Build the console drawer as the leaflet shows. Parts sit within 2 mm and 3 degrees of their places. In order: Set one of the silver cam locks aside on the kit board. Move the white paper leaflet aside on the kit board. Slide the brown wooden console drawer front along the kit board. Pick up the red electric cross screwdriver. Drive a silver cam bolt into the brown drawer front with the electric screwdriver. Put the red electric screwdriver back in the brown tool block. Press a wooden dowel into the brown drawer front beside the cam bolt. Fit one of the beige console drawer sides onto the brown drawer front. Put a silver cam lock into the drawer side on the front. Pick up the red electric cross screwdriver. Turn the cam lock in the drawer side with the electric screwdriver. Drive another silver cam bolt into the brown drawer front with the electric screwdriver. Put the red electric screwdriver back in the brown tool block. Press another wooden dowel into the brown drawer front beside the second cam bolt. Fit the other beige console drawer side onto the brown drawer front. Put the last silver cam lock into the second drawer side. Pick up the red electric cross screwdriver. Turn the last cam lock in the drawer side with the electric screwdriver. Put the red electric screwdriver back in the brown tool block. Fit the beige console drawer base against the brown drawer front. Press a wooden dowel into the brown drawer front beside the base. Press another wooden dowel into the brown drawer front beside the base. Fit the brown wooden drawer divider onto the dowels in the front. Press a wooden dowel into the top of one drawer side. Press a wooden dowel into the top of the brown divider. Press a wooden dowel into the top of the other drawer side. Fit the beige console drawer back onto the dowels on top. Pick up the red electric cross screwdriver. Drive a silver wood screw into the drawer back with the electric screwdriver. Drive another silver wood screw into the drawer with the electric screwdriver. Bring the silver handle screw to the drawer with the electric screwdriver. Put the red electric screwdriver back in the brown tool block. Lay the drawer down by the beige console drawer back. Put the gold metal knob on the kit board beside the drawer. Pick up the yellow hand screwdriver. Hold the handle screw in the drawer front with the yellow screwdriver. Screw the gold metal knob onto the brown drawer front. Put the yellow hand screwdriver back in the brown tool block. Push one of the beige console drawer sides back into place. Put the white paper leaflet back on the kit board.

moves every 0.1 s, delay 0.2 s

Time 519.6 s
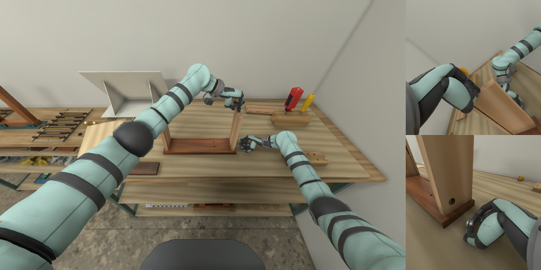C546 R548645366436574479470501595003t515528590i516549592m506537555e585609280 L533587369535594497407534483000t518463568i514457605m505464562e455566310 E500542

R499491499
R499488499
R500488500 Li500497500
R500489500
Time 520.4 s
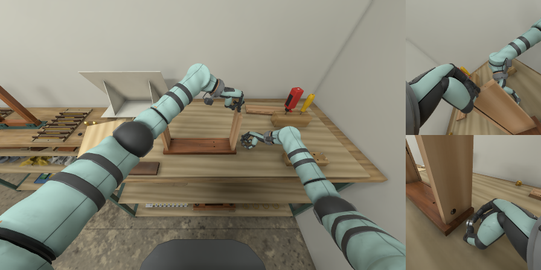C546 R547638366437575480470501595003t515527590i516549592m506538553e588608280 L533587369535594497407534483000t518463568i514457605m505464562e455566310 E500542

R497498499500506501500
R494498497500512501500
R492497496500515501500
R492497497500515501500
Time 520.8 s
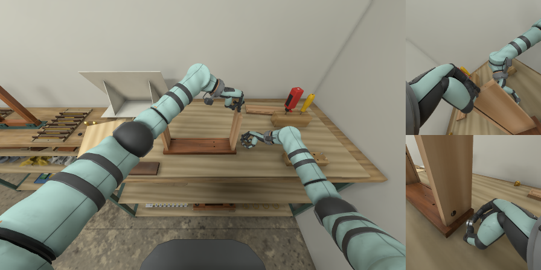C546 R547638366435574482474501597003t515527590i516549592m506538553e588609279 L533587369535594497407534483000t518463568i514457605m505464562e455566310 E500542

R491497497500513501500
R491498497500510501500
R491498499e492507495
R491499500500502500500
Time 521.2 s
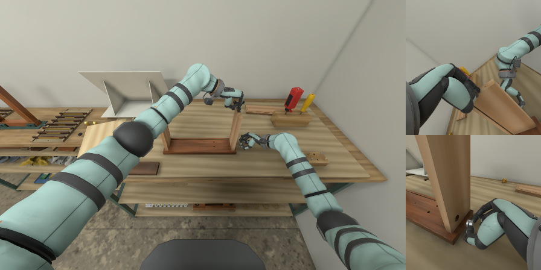C546 R543637365432573496495501600003t515527590i516549592m506538553e588614271 L533587369535594497407534483000t518463568i514457605m505464562e455566310 E500542

R494499500
hold
hold
hold
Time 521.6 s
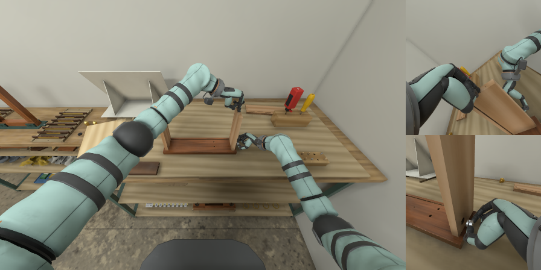C546 R540637365432573500501501600003t515527590i516549592m506538553e586616270 L533587369535594497407534483000t518463568i514457605m505464562e455566310 E500542

R497498500
R495498500
R495498500
R496499500
R497499500
